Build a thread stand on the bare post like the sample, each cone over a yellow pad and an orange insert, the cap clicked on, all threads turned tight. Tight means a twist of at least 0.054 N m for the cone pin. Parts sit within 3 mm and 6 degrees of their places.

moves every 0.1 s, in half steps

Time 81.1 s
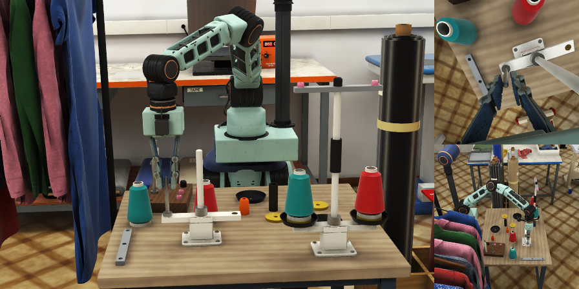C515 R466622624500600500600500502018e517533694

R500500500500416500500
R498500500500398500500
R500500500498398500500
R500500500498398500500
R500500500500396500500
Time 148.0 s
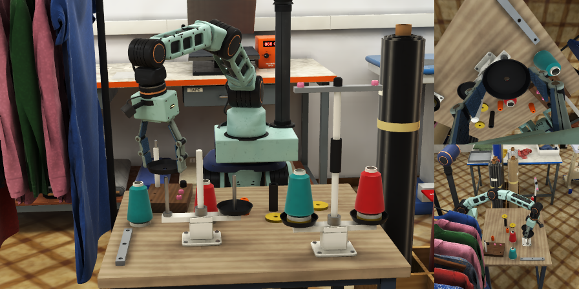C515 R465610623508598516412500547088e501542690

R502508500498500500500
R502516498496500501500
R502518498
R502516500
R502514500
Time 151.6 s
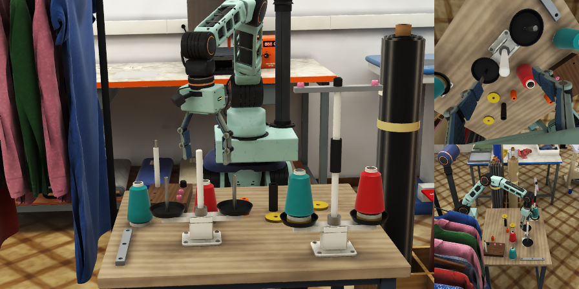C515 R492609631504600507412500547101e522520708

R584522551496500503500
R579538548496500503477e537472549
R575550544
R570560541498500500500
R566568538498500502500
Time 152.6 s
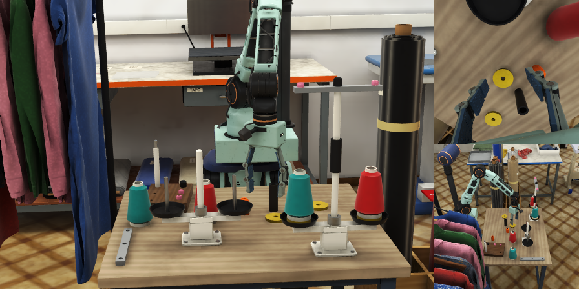C515 R531640655500600501412500547078e538513721

R539560521498500500500
R526538513498500500500
R511516507
hold
hold
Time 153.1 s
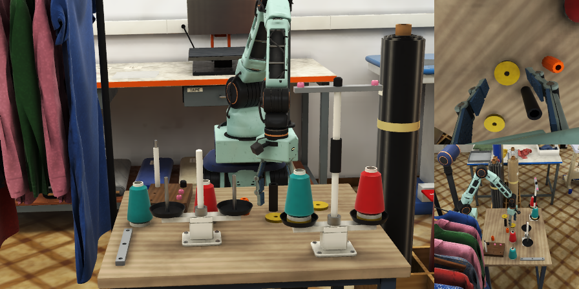C515 R537649658500600500412500547078e541515719

hold
R500516500
R498530500
R498534500
R500526500
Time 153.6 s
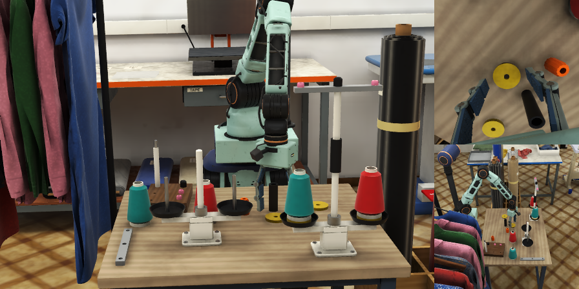C515 R537653658500600500412500547078e542517716

R500520500
R500514500
hold
hold
R500500500500500500472
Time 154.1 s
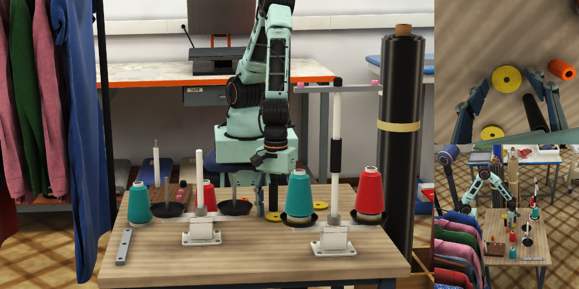C515 R537657658500600500412500547079e542519714

hold
hold
hold
hold
hold
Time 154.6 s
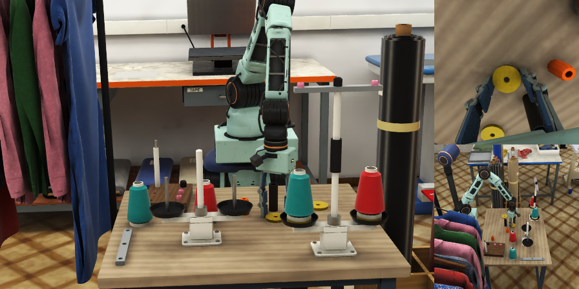C515 R537657658500600500412500547054e542519714

R500498500
R500492500
R498482498
R488460487500494500500
R478440475500488500500
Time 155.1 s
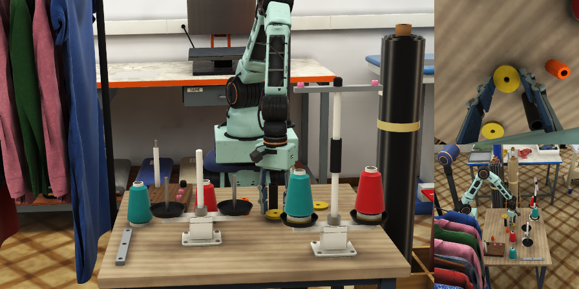C515 R536653657500600500411500545052e541517716

R469424466500486500500
R465416462500482500500
R465414462500482500500
R467416462500482500500
R464414460500482502500
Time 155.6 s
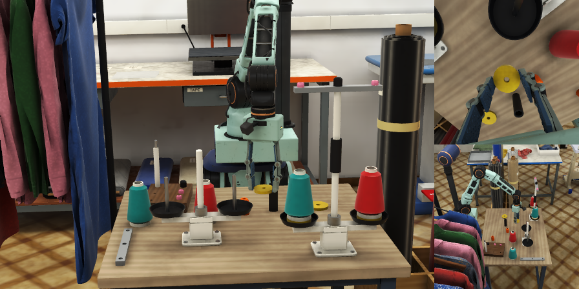C515 R527631647500600500405500531052e534513721

R462414459500482502500
R464418456500480500500
R460424455500478500500e490506485
R452440446500476500500
R448462441500474500500
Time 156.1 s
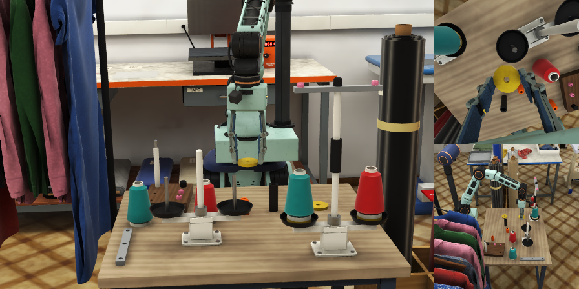C515 R516609635500600500401500511052e530513718

R452494444500476500500
R462516457500480500500
R481516476500488500500
R495506493
hold
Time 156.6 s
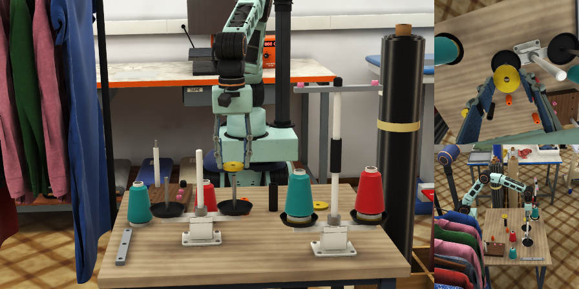C515 R508610626500600501400500497052e526519709

hold
R502514500498500502500
R502528498496500503500
R502528498
R500518500
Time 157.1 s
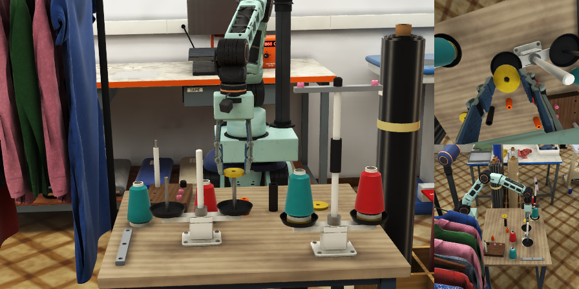C515 R508614625499600499400499497052e527519709

R500522500
R500532500
R500542500
R500548500
R500552500
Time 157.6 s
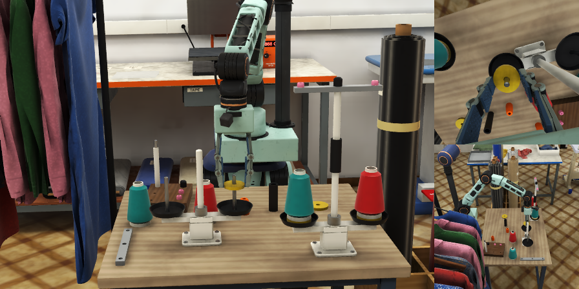C515 R508623625499600499400499497052e527521706

R500554500
R502546498
R500538500
R500524500
R500516500
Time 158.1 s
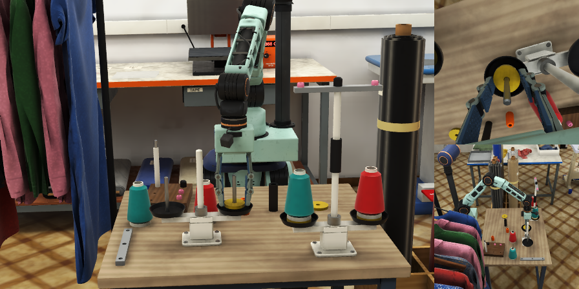C515 R508635625499600499400499497052e527525703

hold
hold
hold
R500500500500500500509
hold
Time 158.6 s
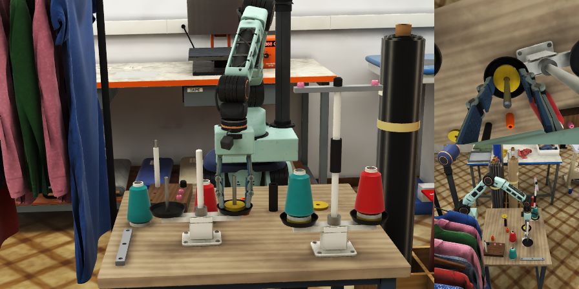C515 R508636625499600499400499497054e527525702

hold
hold
R500494500
R500482500
R509468519
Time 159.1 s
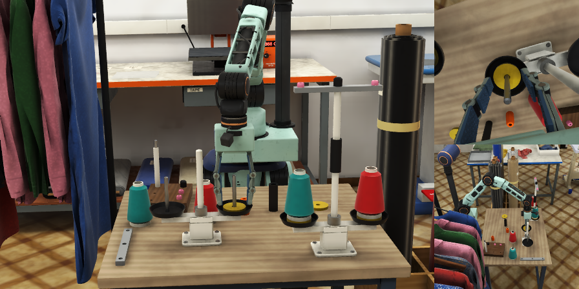C515 R509633626499600499400499497061e527524703

R521462554
R541468575
R565484578
R585504561502500500517
R597522545
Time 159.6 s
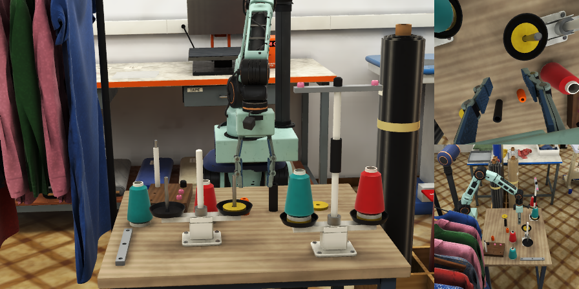C515 R525629643499600498400499497068e531513719

R599534533
R601542529e543506502
R597542531e543508502
R597542543502500498500e539506507
R586538557
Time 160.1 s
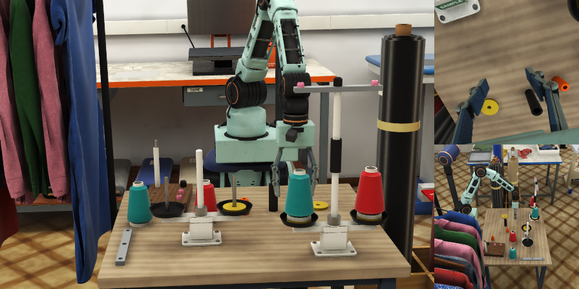C515 R551640653499600499400499497078e542514721

R574536571
R564532582
R553528592
R546524587
R542522569
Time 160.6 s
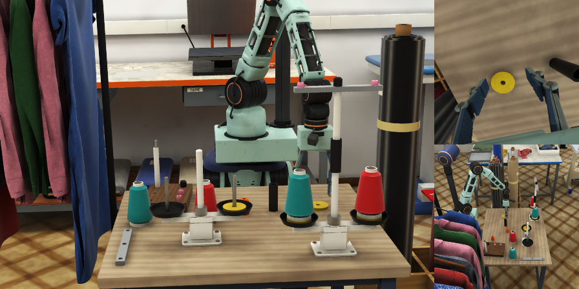C515 R567648676499600499400499497078e547511730

R530516544
R513506518
R503500504
hold
hold
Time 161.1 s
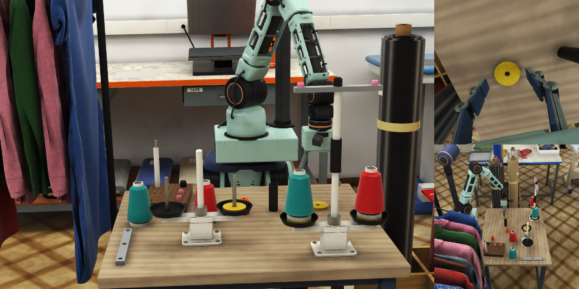C515 R570649680500600499400500497078e548511732

R498516500502500500500
R498530498
R500532498502500500500
R500526500
R500520500
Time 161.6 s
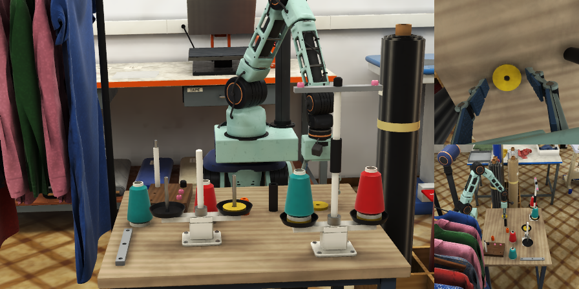C515 R569656680500600501400500497078e551514727

R500514500
hold
hold
R500500500500500500473
hold
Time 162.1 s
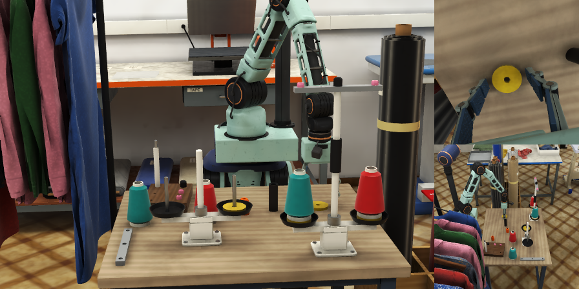C515 R569657680500600501400500497074e552515726

hold
hold
hold
hold
R500498500
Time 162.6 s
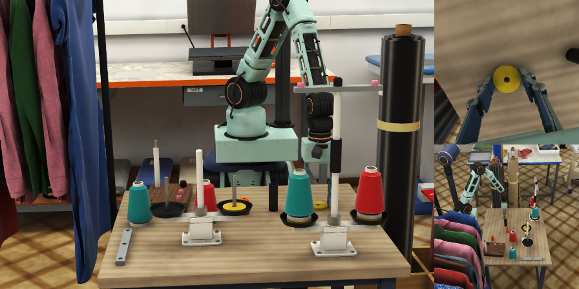C515 R569657680500600501400500497053e552515726

R500492500
R496482499500500500497
R481460491
R463440481
R450426476
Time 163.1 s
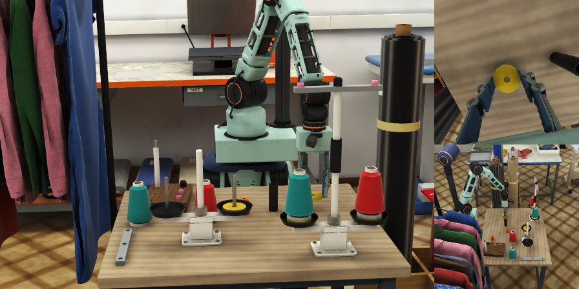C515 R564647677500600501400500497051e546511730

R440420476
R436422476
R430424477
R426428478
R423430480
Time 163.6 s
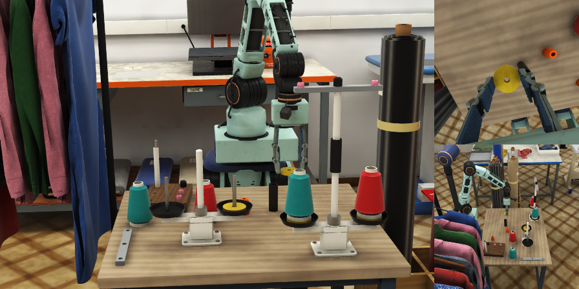C515 R545626671500600501400500497051e533505740

R419438481
R415446485
R408452488
R402458491
R400468493
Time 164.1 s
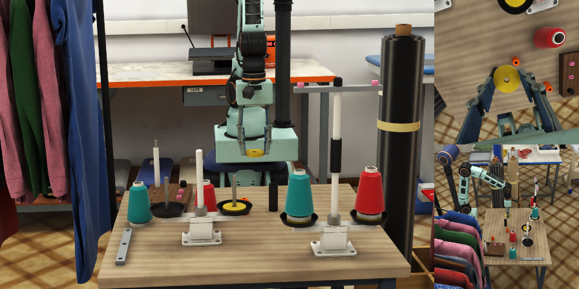C515 R523613667500600501400500497051e525503745

R399478498
R397486500
R397494500
R394496494
R397496488
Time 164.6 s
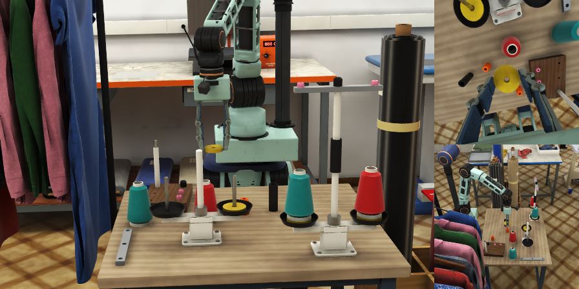C515 R492609666500600501400500497051e521503742

R398496476e497516446
R404496463e495522432
R416498443e489530419
R430498427e484538413
R456500411
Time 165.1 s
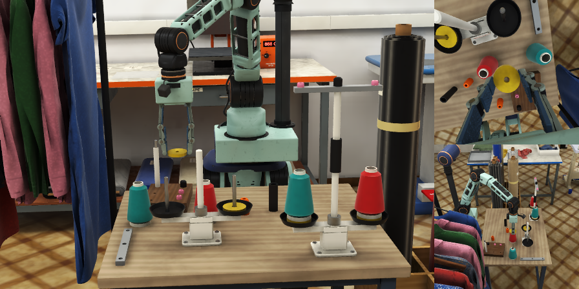C515 R470608652500600502400500497051e518511722

R472500399
R484502395
R490502398
R494504412
R495508436
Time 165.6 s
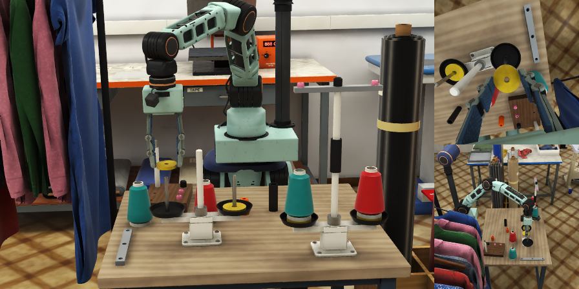C515 R466609626500600502400500497051e512526701

R495506466
R498502488
hold
hold
R502514500496500501500
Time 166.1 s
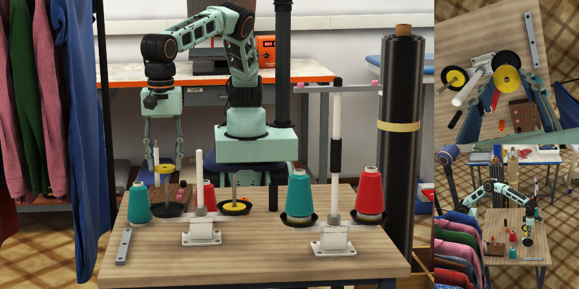C515 R466610623500600501400500497051e511530698

R502526500494500501500
R502526500
R500518498
R500522498
R500532500
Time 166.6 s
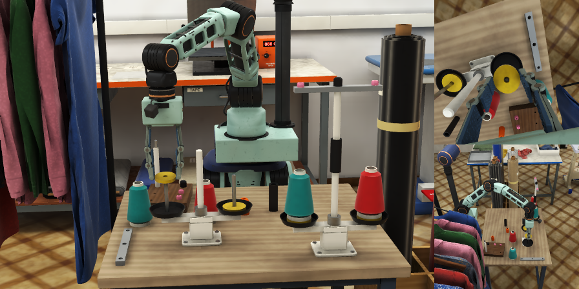C515 R466617623500600499400500497051e512529698

R502546500
R500550500
R500554500
R500552500e504518483
R500546500
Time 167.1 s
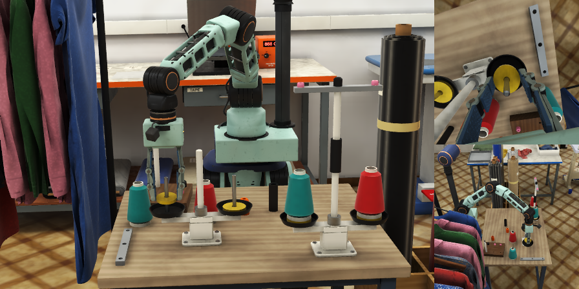C515 R466629623500600499400500497051e512533695

R500538500500500500500
R500524500
R500516500
hold
hold
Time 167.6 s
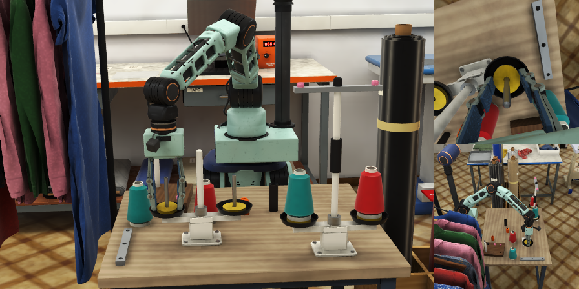C515 R466636623500600499400500497051e512535693

hold
R500500500500500500509
hold
hold
hold
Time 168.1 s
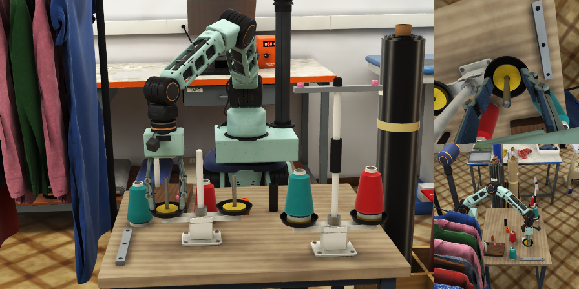C515 R466636623500600499400500497060e512535693

R500492500
R500480500
R500466518
R503456548
R512454575
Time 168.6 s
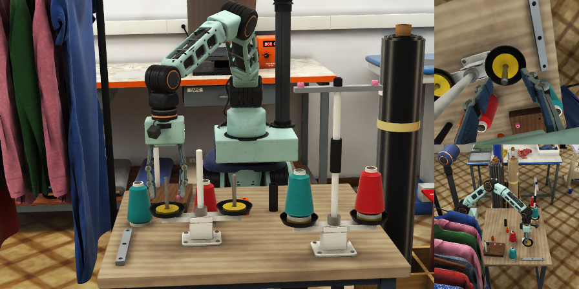C515 R466628630500600498400500497060e513529698

R526464587
R548478582502500500489
R570488571
R585488559
R589480548
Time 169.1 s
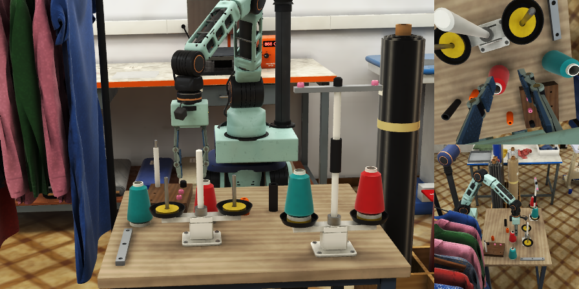C515 R483622650499600498400499497049e521513718

R593478546
R595488544504498499500e528474559
R589512544e524482543
R579540544
R566562543
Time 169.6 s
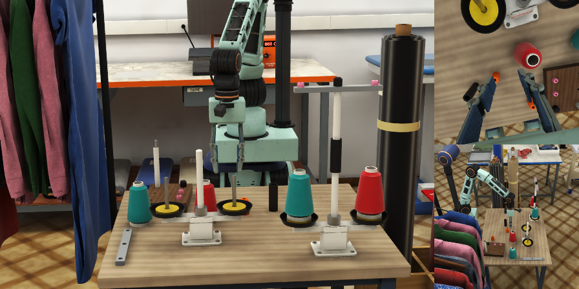C515 R506625662499600500400499496049e528507732

R558576541
R545574534
R532564526
R521544517
R509518509
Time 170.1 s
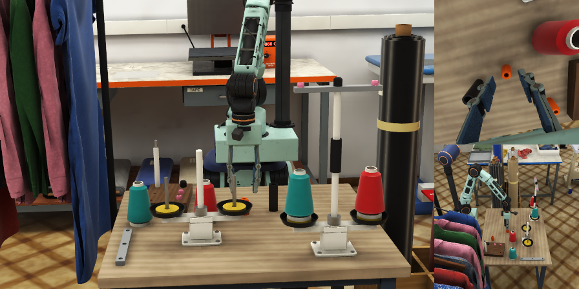C515 R516642669499600500400499496049e532508729

hold
hold
hold
R500522498
R500544498
R500552500
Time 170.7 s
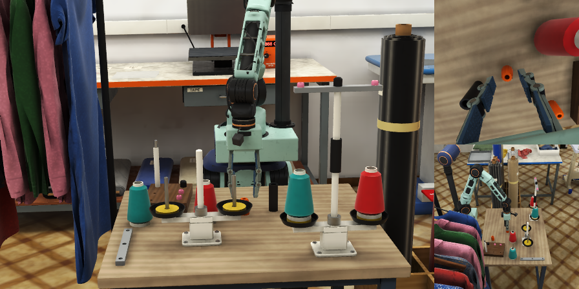C515 R516646669499600500400500496049e532510725

R500542500
R500528500
R500516500
hold
R500502500
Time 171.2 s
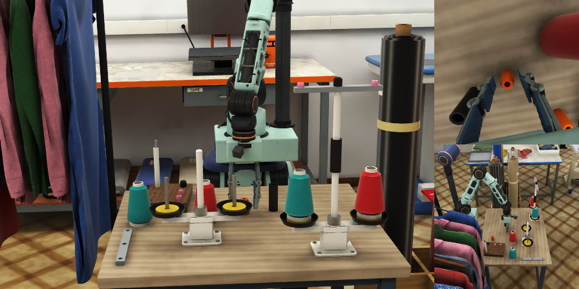C515 R516653669499600500400499496049e533513720

R500500500500500498468
hold
hold
hold
hold
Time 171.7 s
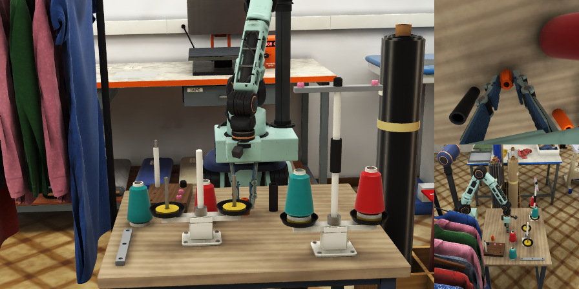C515 R516653669500600500400500496027e532513720

hold
hold
R500492500
R499482496
R497462480
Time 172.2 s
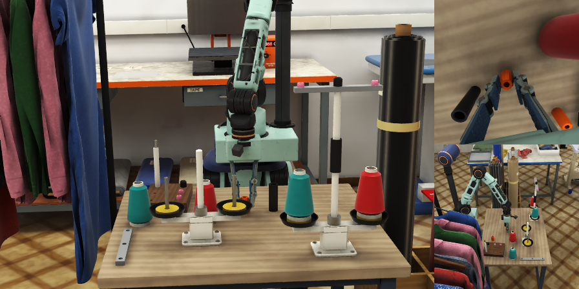C515 R516651669500600500400500496026e532512721

R497444462
R498428452
R499422446
R496420444
R496418442e506502499
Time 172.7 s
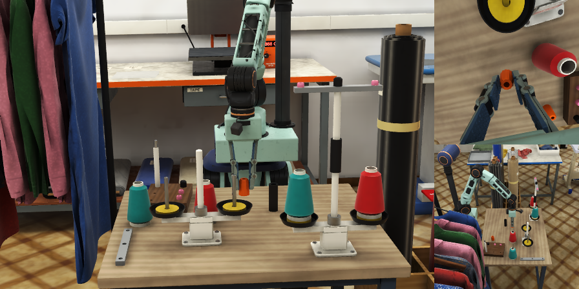C515 R515632656500600500400500496026e532510725

R496420442
R498420442
R496422442
R496424438
R497436430
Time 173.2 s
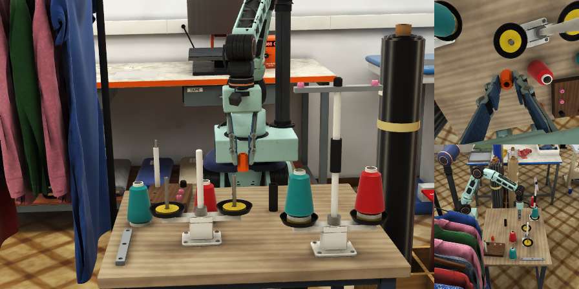C515 R514611640500600500400500496026e532512722

R496450424
R497478432
R499502446
R500510468
hold
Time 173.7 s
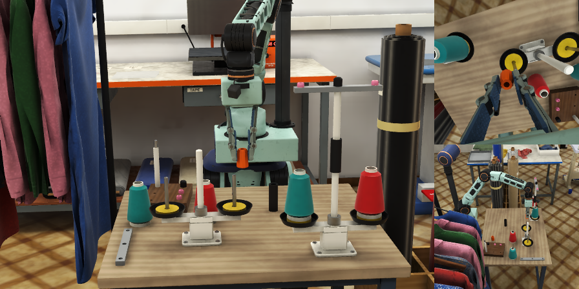C515 R514605625500600501400500496026e532520709

hold
hold
R484506502500502502500
R469514506
R471522506
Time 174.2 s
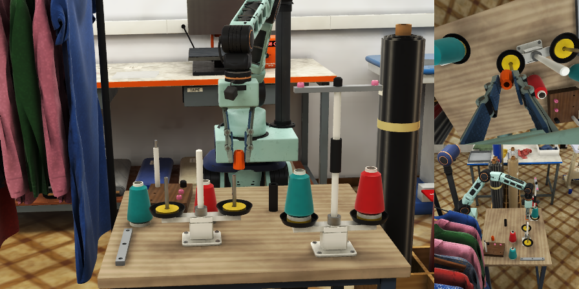C515 R510606625500600500400500497026e531520709

R484524504
R494520501
R498518500
R500522500
R500530500
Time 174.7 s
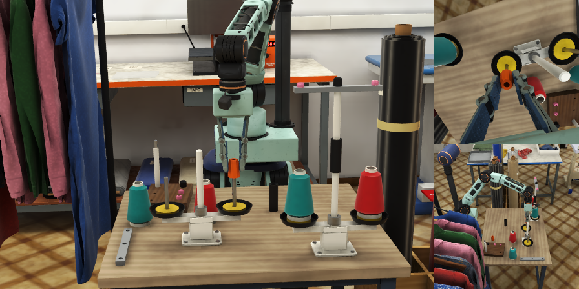C515 R508612626500600500400500497026e531520708

R500542500
R500550500
R500552500498500500500
R500548500
R502544500
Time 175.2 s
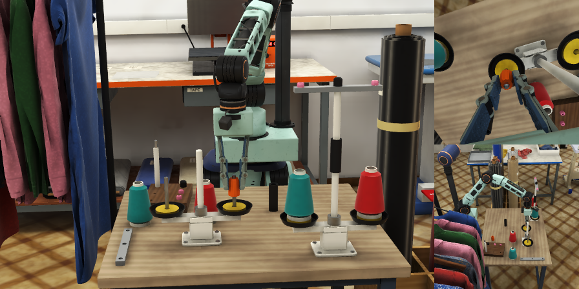C515 R508624626500600500400500497026e531523705

R500536500e510512486
R500524500e509510491
R500516500
hold
R500502500
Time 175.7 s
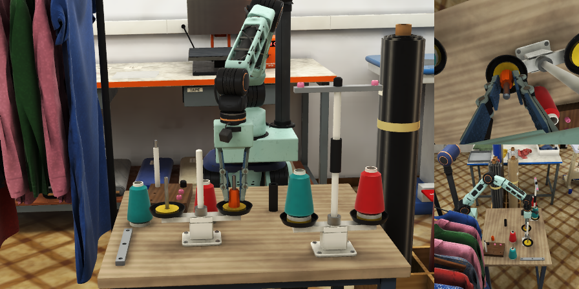C515 R508631626499600499400499497026e533525703

hold
hold
R500500500500500500515
hold
hold
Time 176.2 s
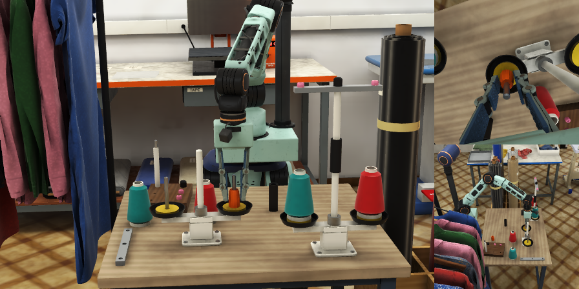C515 R508631626500600500400500497035e533525703

hold
hold
R500490500
R500474500
R500460500
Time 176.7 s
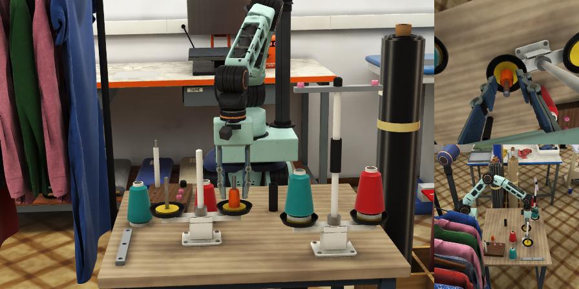C515 R508629626499600499400499497041e532524704

R500456500
R499458520502500500500
R495464555
R489474584504500501500
R485488595506500501508
